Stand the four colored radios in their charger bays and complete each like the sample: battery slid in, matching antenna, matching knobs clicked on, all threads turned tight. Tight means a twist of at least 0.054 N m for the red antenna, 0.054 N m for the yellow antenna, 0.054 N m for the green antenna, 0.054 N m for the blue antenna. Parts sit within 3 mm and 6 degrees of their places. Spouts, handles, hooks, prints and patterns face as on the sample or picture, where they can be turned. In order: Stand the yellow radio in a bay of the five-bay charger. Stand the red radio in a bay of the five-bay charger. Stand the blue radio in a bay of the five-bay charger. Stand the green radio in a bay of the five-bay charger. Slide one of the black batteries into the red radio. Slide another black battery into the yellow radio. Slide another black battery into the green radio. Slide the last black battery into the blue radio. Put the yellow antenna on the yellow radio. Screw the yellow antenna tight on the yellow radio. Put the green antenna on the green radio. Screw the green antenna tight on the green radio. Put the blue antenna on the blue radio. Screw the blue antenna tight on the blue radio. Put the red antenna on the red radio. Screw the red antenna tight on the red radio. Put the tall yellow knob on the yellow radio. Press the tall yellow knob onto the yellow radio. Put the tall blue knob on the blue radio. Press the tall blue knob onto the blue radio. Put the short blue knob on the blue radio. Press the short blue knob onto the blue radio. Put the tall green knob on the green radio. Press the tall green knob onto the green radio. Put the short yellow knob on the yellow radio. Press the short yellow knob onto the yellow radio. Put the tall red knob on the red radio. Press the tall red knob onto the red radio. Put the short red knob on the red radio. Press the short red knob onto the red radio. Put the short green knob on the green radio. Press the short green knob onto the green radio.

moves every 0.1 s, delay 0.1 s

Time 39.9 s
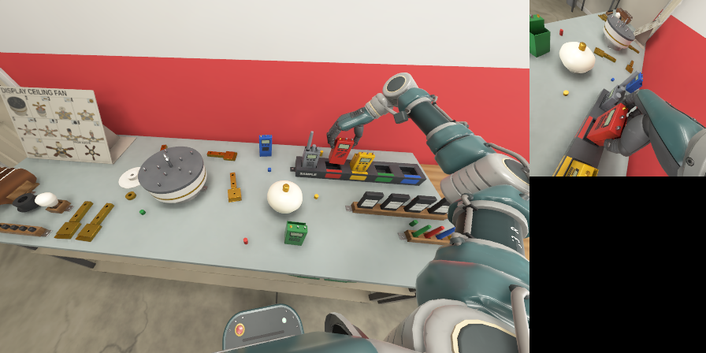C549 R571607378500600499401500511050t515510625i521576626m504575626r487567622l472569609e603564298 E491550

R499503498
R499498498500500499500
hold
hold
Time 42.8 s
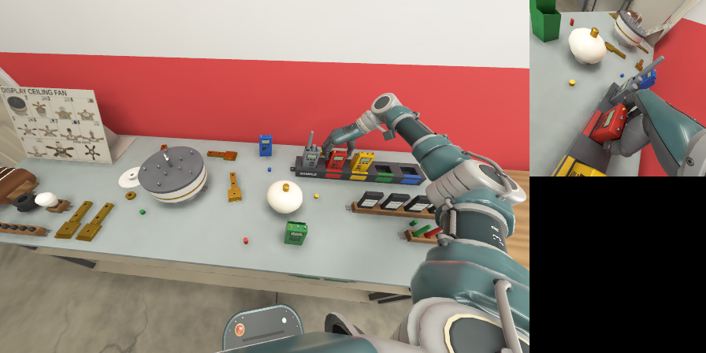C549 R570620378500600500400500504055t515507624i521578626m504577626r487569622l472571609e600569300 E491550

R499482499t500493500i500511500m500512500r500515500l500517500
R499474498i500512500m500512500r500517500l500519499
R499471498t500498500i500507500r500516499
R499471498t500501500r500509499l500505498
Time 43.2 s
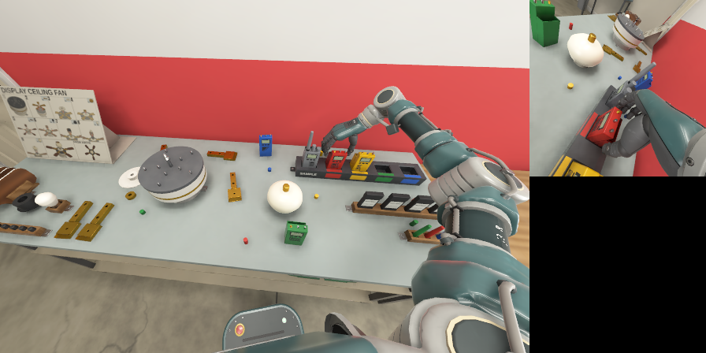C549 R570614378500600500400500504072t515501624i521589626m504588626r487583622l472588609e601567300 E491550

R499475498
R499485498l500502499
hold
R499499499
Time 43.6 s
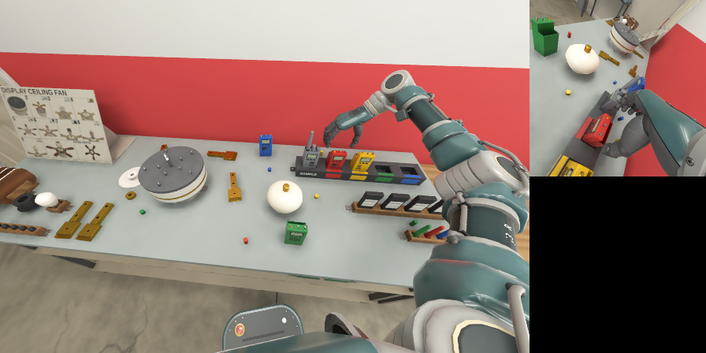C549 R570604378500600500400500504074t515502624i521591626m504591626r487592621l473590609e601564300 E491550

hold
R499497499500501500500t500502500i500499500m500498500r500496500l499500500e500496499
R499486499500505500500t500504500i500497500m500496500
R498471499500511500500
R494455500500517500500t500501500i500501500m500500499
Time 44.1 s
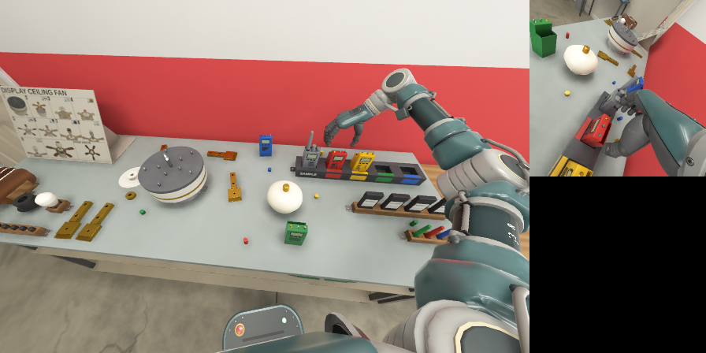C549 R570602378500600499400500507071t515504624i521590626m504590626r487589621l473588610e602562300 E491550

R487444503501522500500t500508500i499497500m500498499l500502499
R474443508501525500500t500501500i500499500m500499500
R461450514500526500500t500506500i500498500m500498500e493481509
R448469520500526500500t500497500m500500501
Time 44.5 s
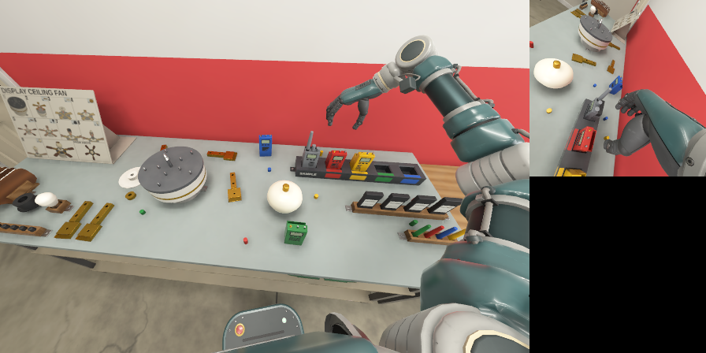C549 R564581380500600500407500536063t515509625i521587626m504587625r487588621l473587610e604556298 E491550

R440489523500526500500
R438508524500527500500m500501500
R439519524500527500500
R441528522501527500500
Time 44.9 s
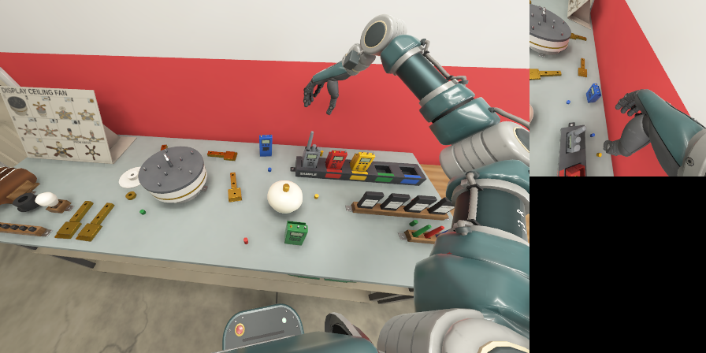C549 R541575390500600500427500568065t515507625i521587626m504587626r487588621l473586610e596552306 E491550

R442533522501527500500e466504523
R444537521501527500500
R446539521500526500500
R451540518500525500500
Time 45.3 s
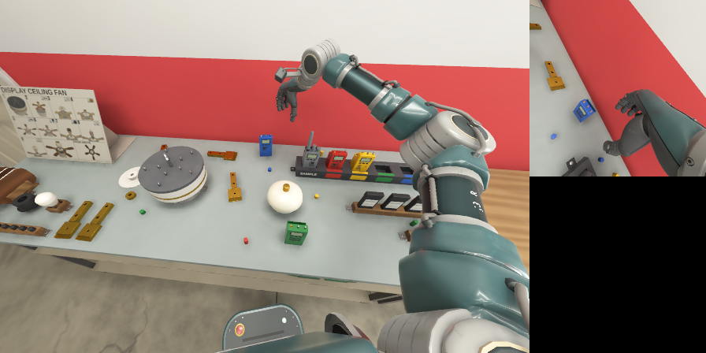C549 R517587399500600500459500591066t515506625i521587626m504588625r487588621l473586610e582553316 E491550

R459538515501522500500
R475533508501516500500
R490527502500509500500
R499515499
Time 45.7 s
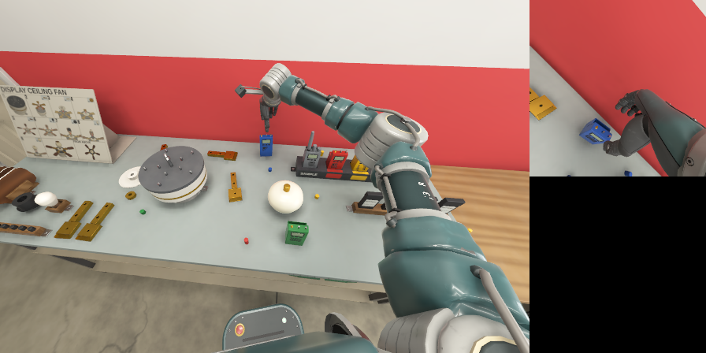C549 R501602406500600500488500599066t515506625i521587626m504588625r487588621l473586610e564558322 E491550

R500505499
hold
hold
hold
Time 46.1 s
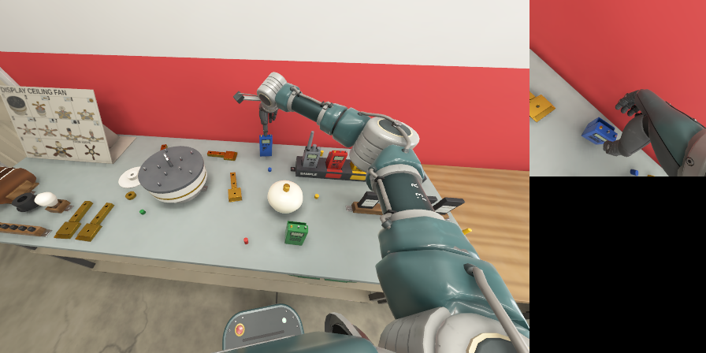C549 R500606406499600500491500600066t515506625i521587626m504588625r487588621l473586610e563560322 E491550

hold
R500508498500501499500
R500518497500503499500
R499523498e496508500
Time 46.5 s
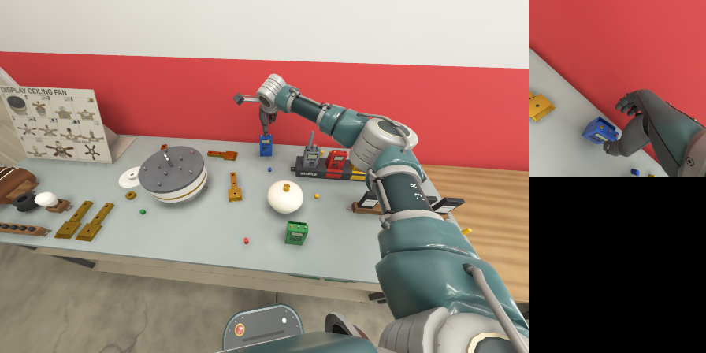C549 R500609406500600500492500600066t515506625i521587626m504588625r487588621l473586610e563561322 E491550

R499523499
R499522499
R500522498
R500519498
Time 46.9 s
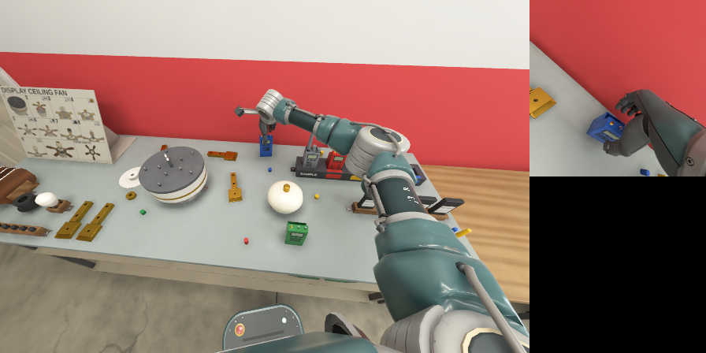C549 R500619406500600500494500600066t515506625i521587626m504588625r487588621l473586610e562565322 E491550

R500515499
R499508499
hold
hold
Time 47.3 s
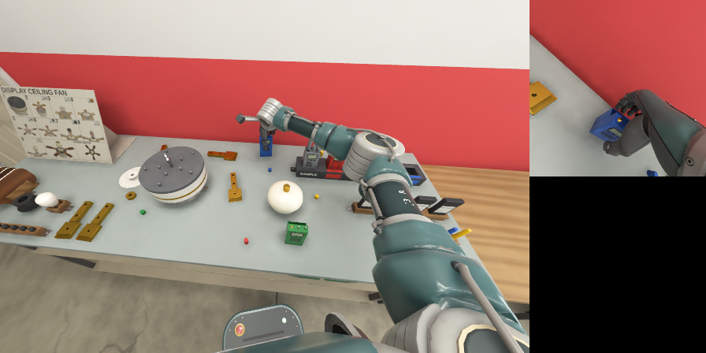C549 R500625406500600500494500600066t515506625i521587626m504588625r487588621l473586610e561568322 E491550

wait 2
Rt500505500i500497500m500495500r500494500l499500499
Rl499500499
Ri500497500m500495500r500495500
Rt500504500i500497500m500495500r500495500
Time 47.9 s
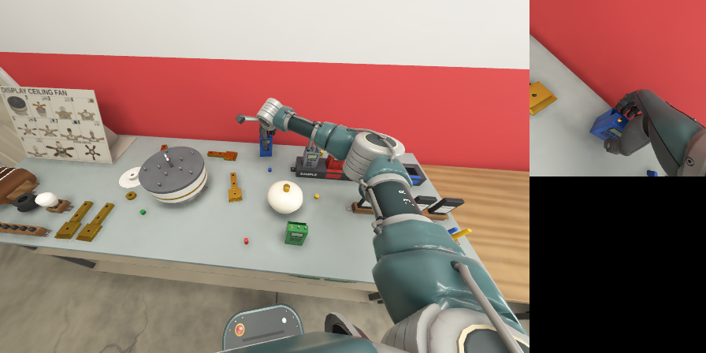C549 R500625406500600500494500600058t515510625i521585626m504583625r487583621l473583611e561568322 E491550

Rt500504500i500496500m500495500r500495500l499503498
Rt500504500m500495500r500495500l499504498
Rt500504500i500496500m500495500r500495500l499508498
Rt500504500i500495500m500495500r500495500
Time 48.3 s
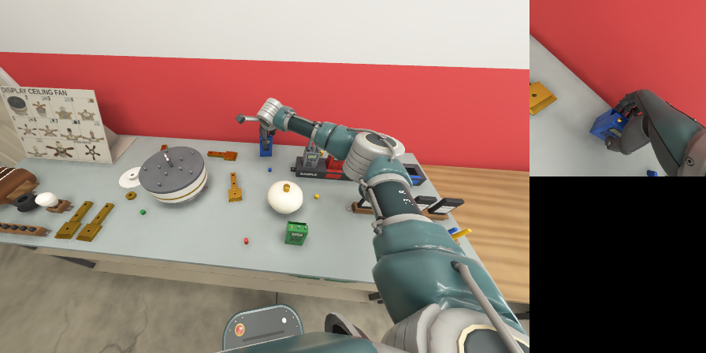C549 R500624406500600500494500600049t515515625i521581626m504577625r487577621l473583611e561568322 E491550

Rt500504500i500494500m500495500r500495500
Rt500504500i500494500m500495500r500495500
Rt500504500i500493500m500495500r500495500
Rt500501500i500493500m500499500r500495500
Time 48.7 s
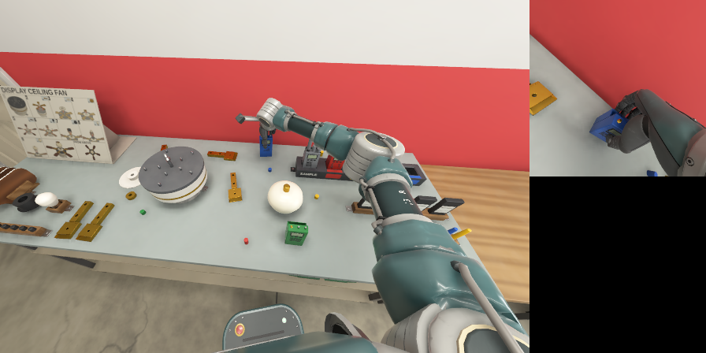C549 R500624406500600500494500600039t515519625i521573626m504572626r487571621l472590609e561568322 E491550

Rt500499500i500493500r500501500
Rt500507499i500496499m500498499r500499500
Rt501520496i500492497m500495498r501498500l500499500
Rt502530492i499487496m500492498r501497499
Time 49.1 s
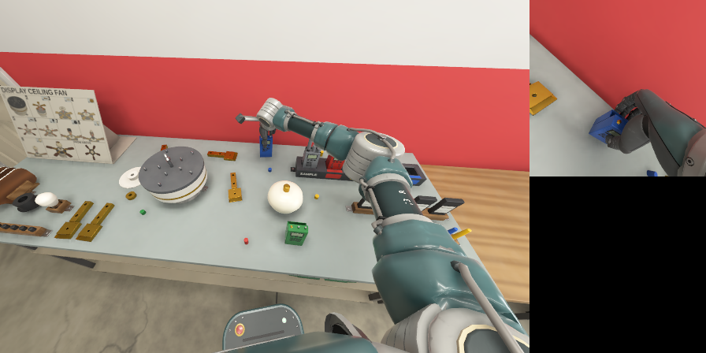C549 R500624406500600500494500600036t515518625i521570626m504570625r487570622l472590609e561568322 E491550

Rt502530492i499485496m500492498r500496499l500498500
Ri499484496m500491498l500498501
Rl500497501
Rl500498500
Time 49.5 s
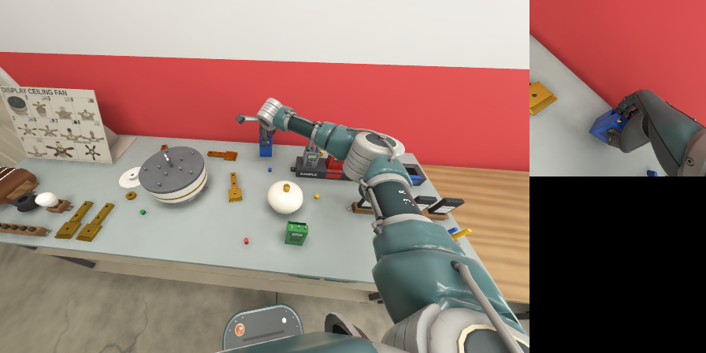C549 R500625406500600500494500600034t516521624i521570626m504570625r487569622l472588609e561568322 E491550

R499498499t501528491l501500500
R499489498
R499478498
R499467499
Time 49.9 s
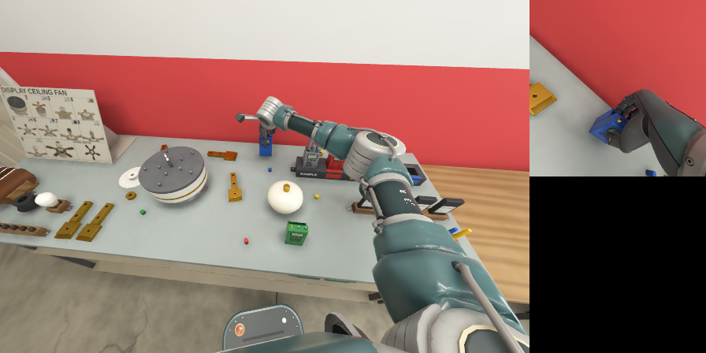C549 R500622405500600500494500600034t516521624i521571626m504570626r487569622l473588610e561568321 E491550

R500461499t501528492i500483495r501496499l500501500e501482502
R499456498e501478502
R499457498e499480502
R499463496e501483500
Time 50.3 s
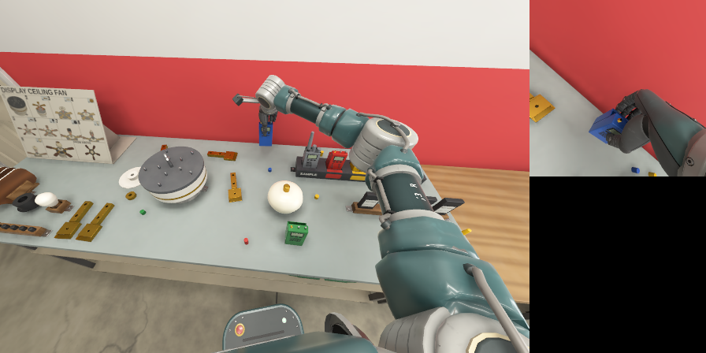C549 R500608406500600500494500600034t516521624i521570626m504570626r488569622l473588610e563560322 E491550

R498470493
R499482494
hold
hold
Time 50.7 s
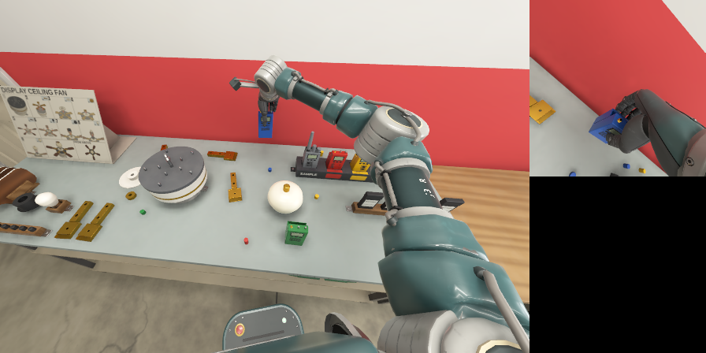C549 R500596404500600500494500600034t516521624i521570626m504570626r488569622l473588610e563554322 E491550

hold
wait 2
B500499500
B498494500
B496486500
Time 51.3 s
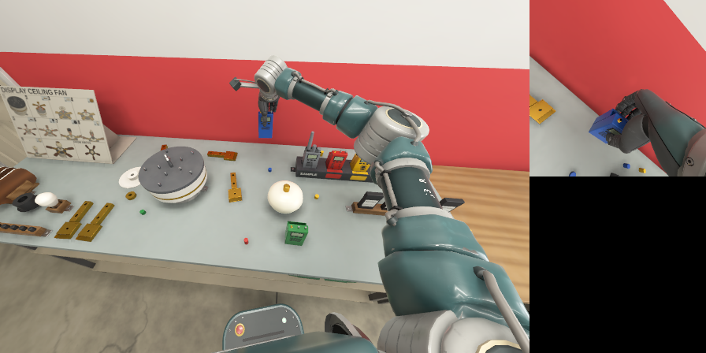C549 R500596404500600500494500600034t516521624i521570626m504570626r488569622l473588610e564555322 E491550

B493478500
B491471500
B489464500
B487459500
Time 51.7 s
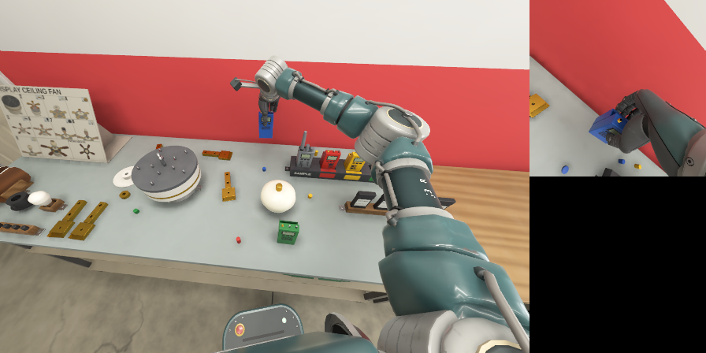C549 R501596404501600500494500600034t516521624i521570626m504570626r488569622l473588610e564555322 E491550

Rt500528492m501491497r500496499 B486455500
B485451500
B484448500
B484446500
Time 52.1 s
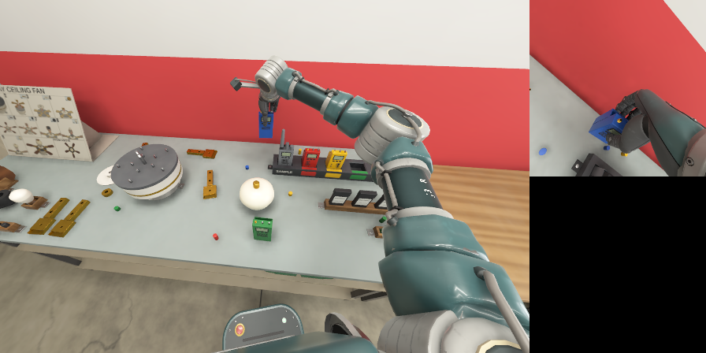C549 R501596404500600500494500600034t516521624i521570626m505570625r487569622l473588610e564555322 E491550

B484445500
B484445500
B483446500
B484449500
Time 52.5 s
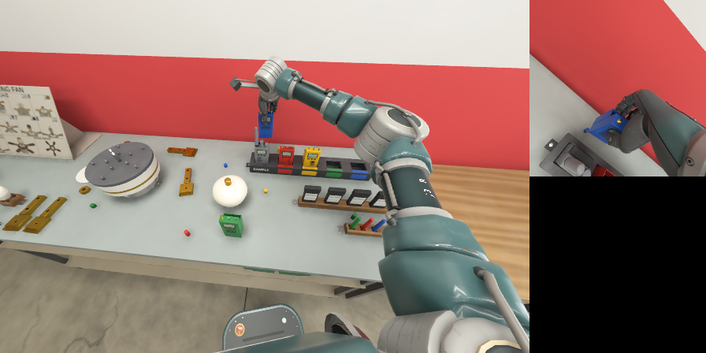C549 R500596404500600500494500600034t516521624i521570625m505570625r487569622l473588610e563555322 E491550

B485452500
B487457500
R498499499 B489461500
B490467500
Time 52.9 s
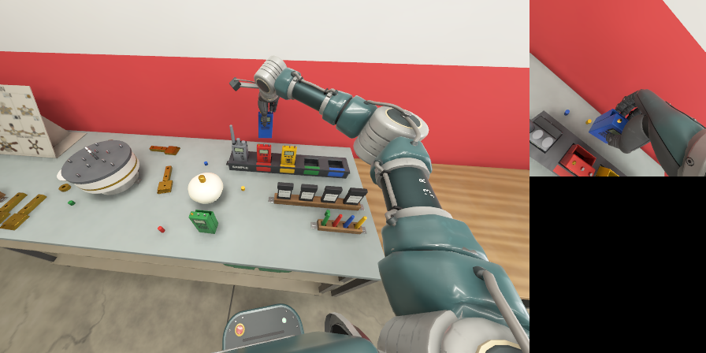C549 R500596404500600500494500600034t515521624i521570625m505570625r487569622l473588610e563555323 E491550

B492473500
B494481500
B496488500
hold
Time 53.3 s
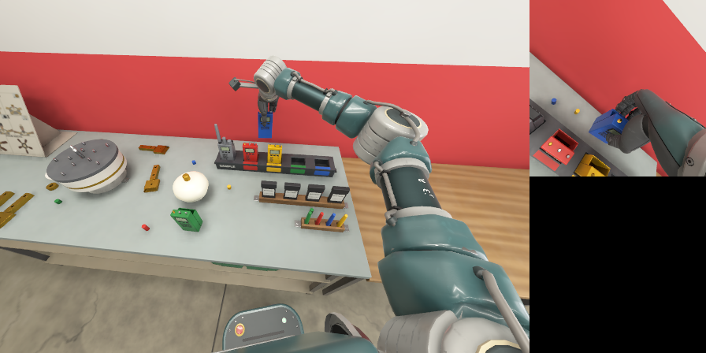C549 R500596404500600500494500600034t515521624i521570625m505570625r487569622l473588610e562555323 E491550

hold
hold
hold
hold
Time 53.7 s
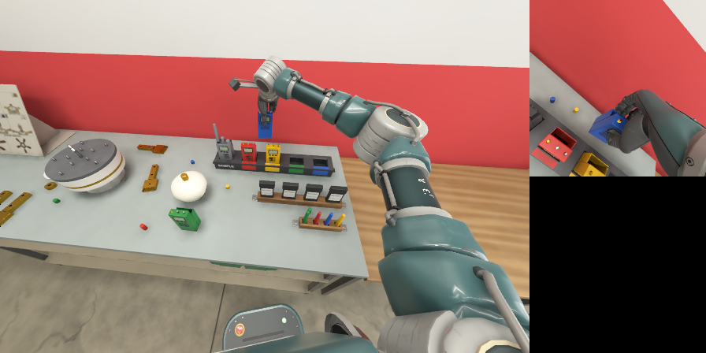C549 R500596404501600500494500600034t515521624i521570625m505570625r487569622l473588610e563555322 E491550

hold
hold
hold
R504488497500501500500
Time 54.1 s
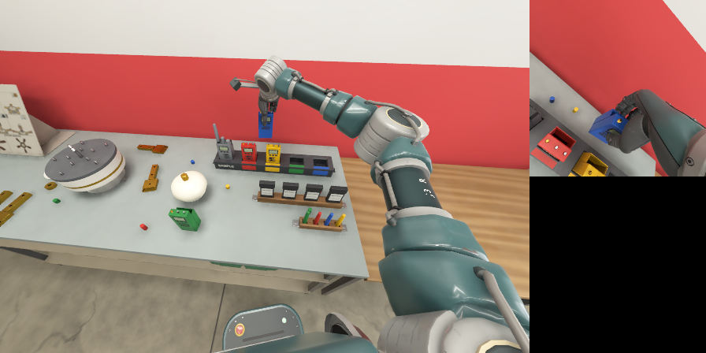C549 R500596404500600500494500600034t515521624i521570625m505570625r487569622l473588610e563555322 E491550

R512478493500502500500
R530478486500503500500
R546487480500504500500
R558495477500504500500e550500478
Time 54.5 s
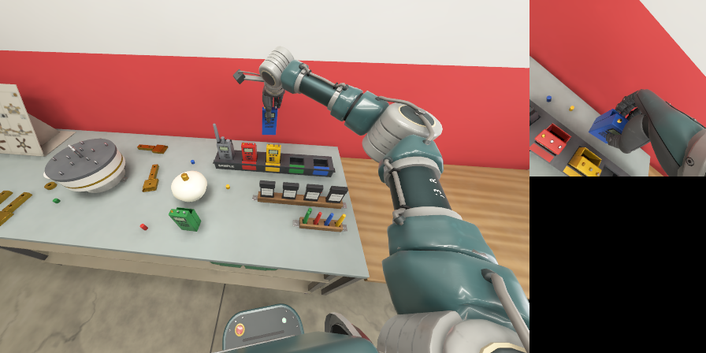C549 R506590401500600500496500600034t515521624i521570625m505570625r487569622l473588610e570552321 E491550

R561499474500504500500i499485496e553502473
R561500474500504500500e550502469
R560502474499504500500e546503466
R559510475499505499500e542505464
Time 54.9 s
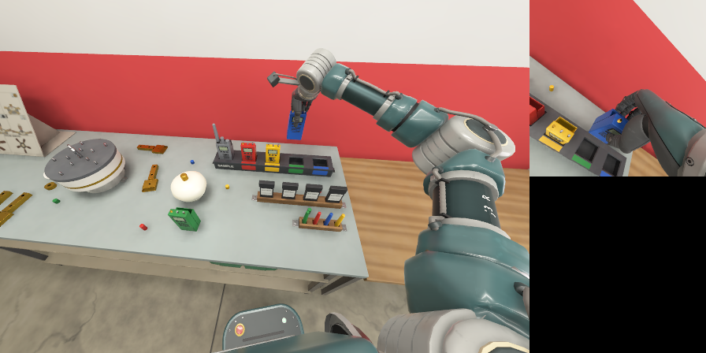C549 R532589392500600501502499600034t515521624i521570625m505570625r487569622l473588610e591553309 E491550

R555520476500505499500e537507464
R542533482500504500500
R527540488499503500500
R512536494
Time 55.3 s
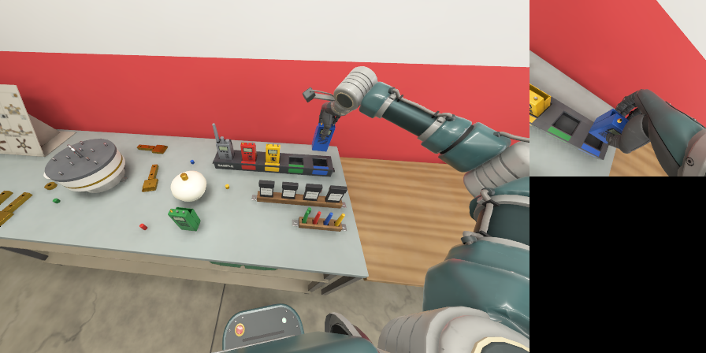C549 R554597383500600501509499600034t515521624i521570625m505570625r487569622l473588610e607556295 E491550

R503526498500502499500
R499513499
R499504498500500500500
hold
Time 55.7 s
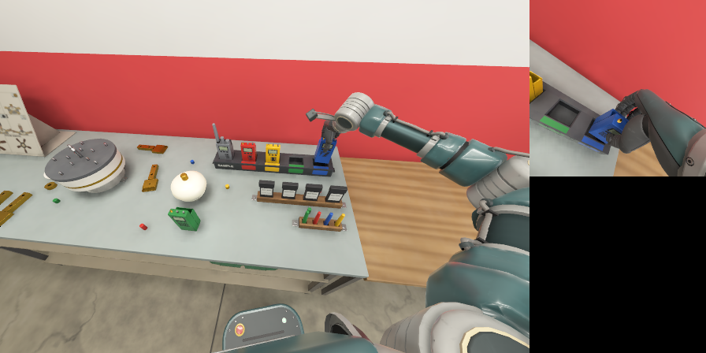C549 R558609382501600500512500599034t515521624i521570625m505570625r487569622l473588610e609559293 E491550

hold
hold
R499503499501497500500
R499508499501494500500
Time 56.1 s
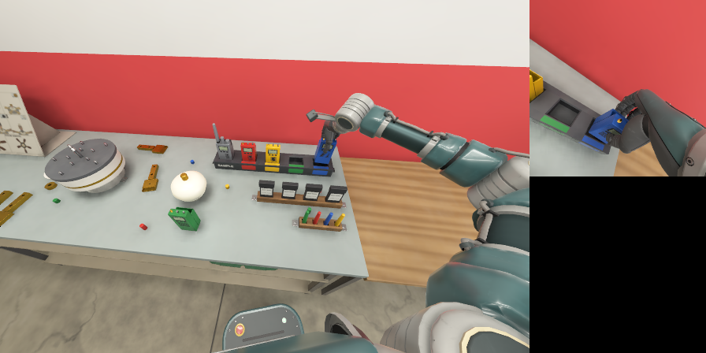C549 R558609382500600500511500599034t515521624i521570625m505570625r487569622l473588610e609559293 E491550

R500513499
R500514499500498500500
R499514499
R499514499
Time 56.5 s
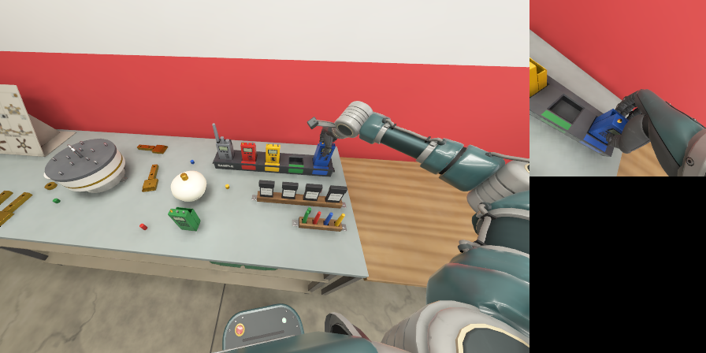C549 R558615382500600500505500600034t515521624i521570625m505570625r487569622l473588610e609561292 E491550

R499513499
R499511498
R500506498
hold
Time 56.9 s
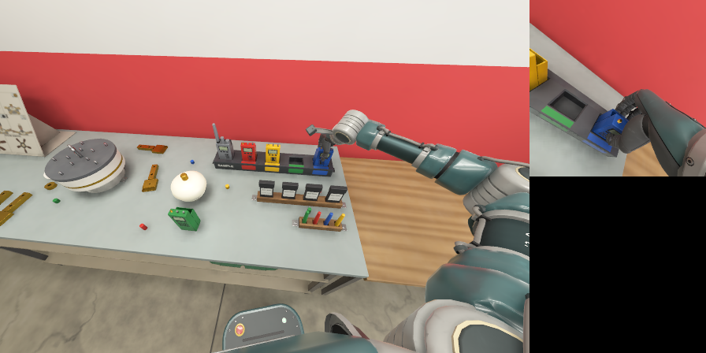C549 R558620382500600500505500600034t515521624i521570625m505570625r487569622l473588610e609563292 E491550

hold
R500501499t499515497i500492498m500495498r500498499
Rt500499500i500499500m500499500r500499500
Ri500501500m500501500r500501500
Rt500499500i500502500m500502500r500502500l500502499
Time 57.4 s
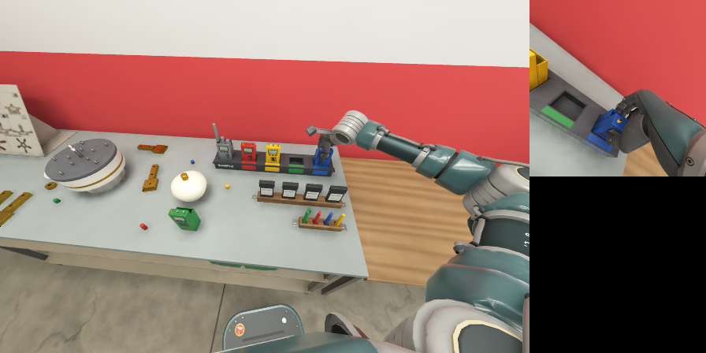C549 R558621382500600500505500600036t515519625i521570626m505570625r487570621l473588610e609563292 E491550

Rt500499500i500502500m500502500r500503500l500503499
R499497498t500498500i500503500m500503500r500503500l500504499
R499485498t500493500i500508500m500508500r500509500l500508497
R499472499t500489500i500512500m500513500r500514500l500509496e502489499
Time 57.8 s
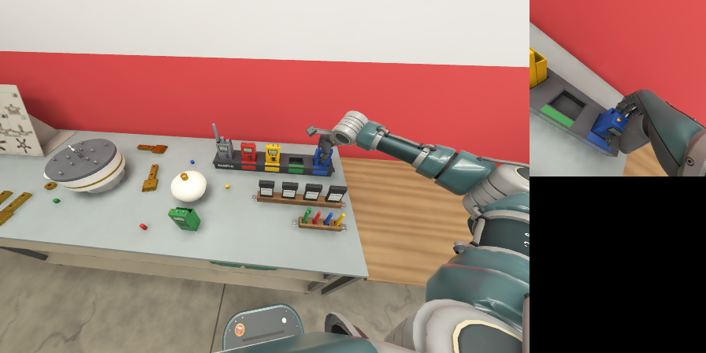C549 R558621382500600500505500600040t516518625i521574626m505573625r487573622l473590609e609563292 E491550

R498462499t500490500i500512500m500512500r500513500l499510495
R494460497
R479465488l500502499
R461473479500501500500
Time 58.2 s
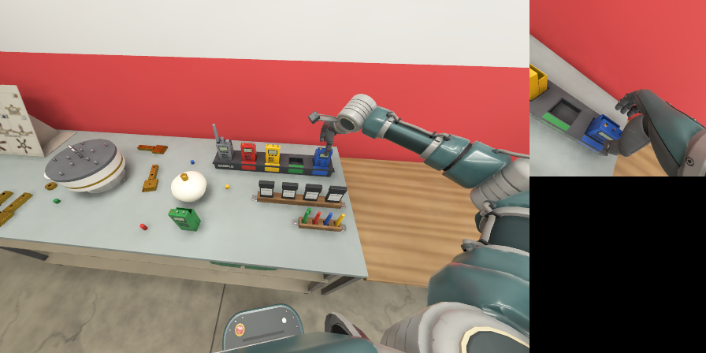C549 R557608382500600500505500600065t515507625i521587626m504587625r487587622l472601604e609559292 E491550

R447485472l500498501
R440495469500501499500l500497502e482498521
R439501468l500496502e478498524
R439500468500501500500
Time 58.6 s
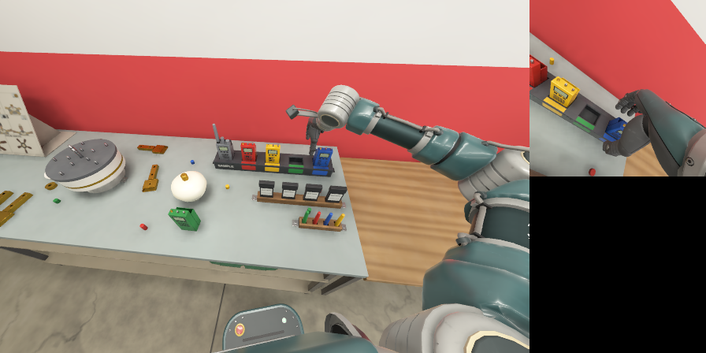C549 R538600371501600501507499600066t515506625i521588626m504587625r487588622l472599605e605557298 E491550

R439500468l500497501
R438500467499501500500l500497501
R439501467499501500500l500496502e456502530
R439501468l501495502e453502528
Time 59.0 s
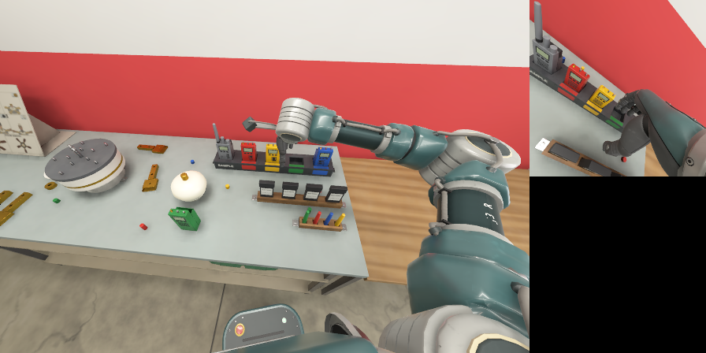C549 R513600357501600501508499600066t515506625i521588626m504587625r487588622l472595607e591558310 E491550

R439500468500501500500l500496502e448503526
R439501467l500498501e442504523
R439500467e439490520
R439500467500501500500e437471515
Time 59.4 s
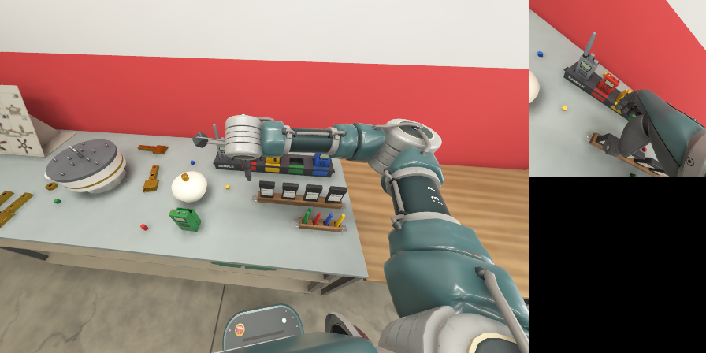C549 R488602344501600500510500600066t515506625i521588626m505587625r487588622l472590609e568560321 E491550

R439499468e435464509
R439499467500501501500e434466502
R440502467e434480496
R441500468e435492491
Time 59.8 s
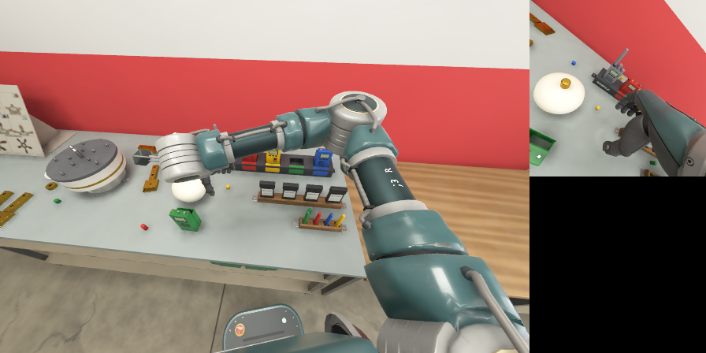C549 R466602332501600500511499599067t515506625i521588626m505587625r487588622l472590609e540547325 E491550

R445502470500501500500e440503488
R452506474e448507486
R470513484e469517491
R489518493e489518497
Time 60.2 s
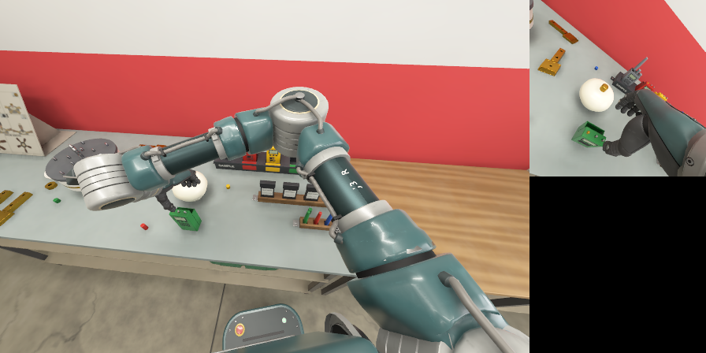C549 R440603318501600500512500599067t515506625i521588626m505587625r487588622l472590609e515546320 E491550

R500513499
hold
R500500499
hold
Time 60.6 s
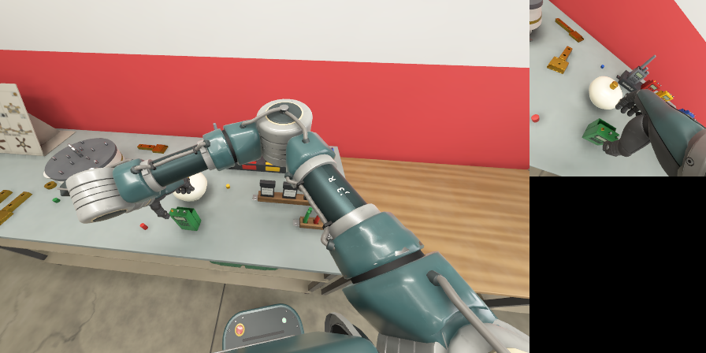C549 R437607316500600500512500599067t515506625i521588626m505587625r487588622l472590609e511550319 E491550

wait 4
R501500499
hold
R501500500
hold
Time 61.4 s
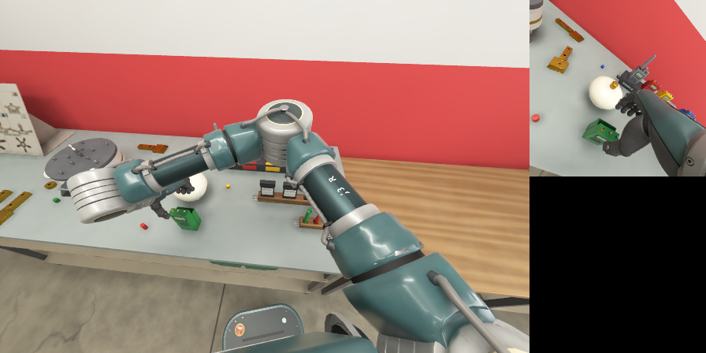C549 R437607316500600500512500599067t515506625i521588626m505587625r487588622l472590609e511550319 E491550

hold
hold
R502508497500499500500
R503516496500497500500
